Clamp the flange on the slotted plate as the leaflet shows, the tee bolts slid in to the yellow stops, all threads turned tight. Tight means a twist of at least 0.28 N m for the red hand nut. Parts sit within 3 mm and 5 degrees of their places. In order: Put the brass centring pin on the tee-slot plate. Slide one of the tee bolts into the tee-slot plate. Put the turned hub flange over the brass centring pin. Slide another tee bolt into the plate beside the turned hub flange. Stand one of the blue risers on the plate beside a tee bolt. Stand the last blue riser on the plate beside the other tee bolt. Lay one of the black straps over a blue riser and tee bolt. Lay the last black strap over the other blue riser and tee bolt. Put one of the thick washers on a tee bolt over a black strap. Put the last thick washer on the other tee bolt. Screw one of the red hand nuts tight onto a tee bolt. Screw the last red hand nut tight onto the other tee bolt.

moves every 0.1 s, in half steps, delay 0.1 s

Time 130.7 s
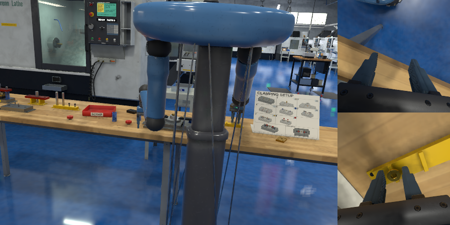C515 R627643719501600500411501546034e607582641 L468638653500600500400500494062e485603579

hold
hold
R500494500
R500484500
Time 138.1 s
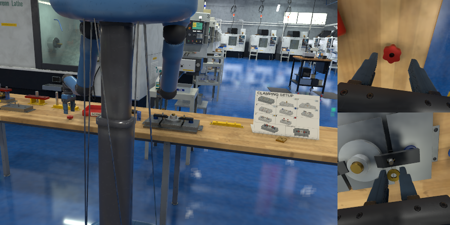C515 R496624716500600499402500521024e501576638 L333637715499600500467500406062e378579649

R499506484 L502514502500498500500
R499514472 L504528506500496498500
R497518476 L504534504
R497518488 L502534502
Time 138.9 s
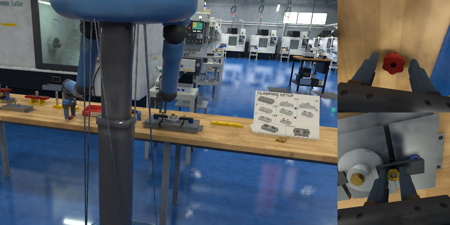C515 R496629712500600499402500521024e501578633 L333647715500600500469500405062e378578650

hold
hold
hold
hold
R500510500
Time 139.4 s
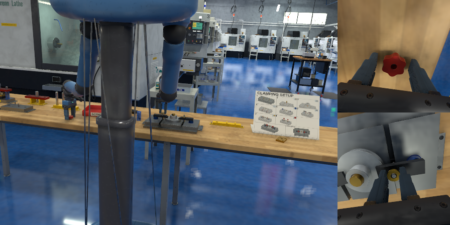C515 R496630712500600499402500521024e501578633 L333648715500600500469500405062e378578650

R500520500
R500516498
hold
hold
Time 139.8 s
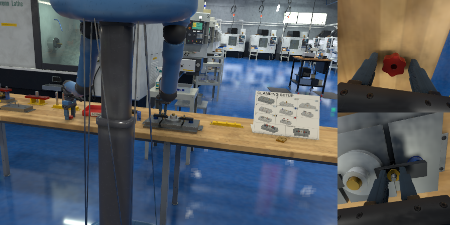C515 R496633712500600499402500521024e501578633 L333648716500600500469500405062e378578650

hold
R500498500500500500537 L500498498500500500471
hold
L500500500
hold
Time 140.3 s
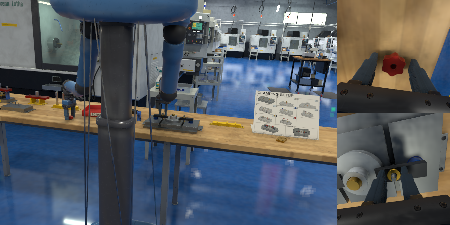C515 R496633712500600499402500521037e501578632 L333648715500600500469500405057e378578650

hold
hold
R500488500 L504488496500502500500
R500466500 L510470490500508500500
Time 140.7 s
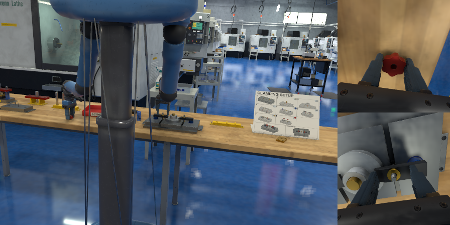C515 R496632712500600499402500521061e501578632 L333648715500600500469500405043e378578650

R488450497500494500500 L517452479500518500500
R466448492500482500500 L529436467500530500500
R441460489500470500500 L538432454498540500500
R421482488500460500500 L544434446498546500500
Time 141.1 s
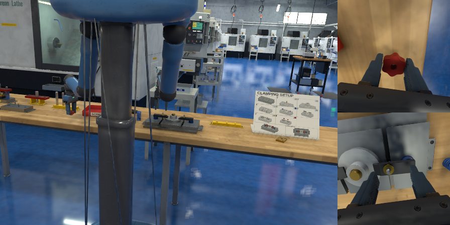C515 R491622711500600500401500512061e500578633 L338636710500600501453500412043e382581644

R409496486500454500500 L549444440500550500500
R403500484500450500500 L555458433500556500500
R403502484500450500500 L557468431498560498500
R405506484500450502500 L557474431498560498500
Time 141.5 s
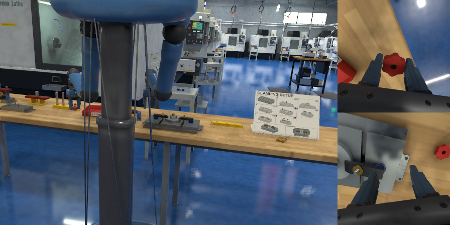C515 R470621708500600500403500476061e494577633 L349625696499600501422500437043e390585632

R407514484500452502500 L551480440498552500500
R409528486500454502500 L538486454498540500500
R417542488500458500500 L523492473500524500500
R425554489500462500500 L510498490500510498500
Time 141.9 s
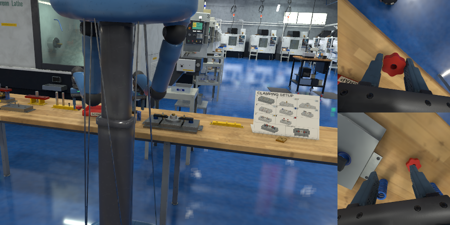C515 R450626705500600500418500443061e486576633 L359621685500600500405500468043e398586620

R438554493500468502500 L502500498
R456544494502478502500
R476526495502488502500
hold
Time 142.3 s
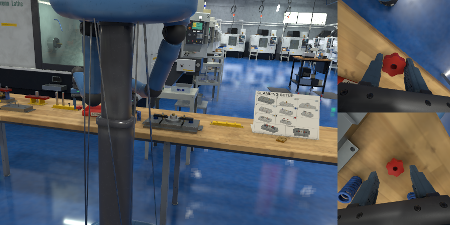C515 R438637703500600500432500427061e480573635 L360621684500600500405500470043e399586619

R500500498
R502500500500500500500
R500500500
hold
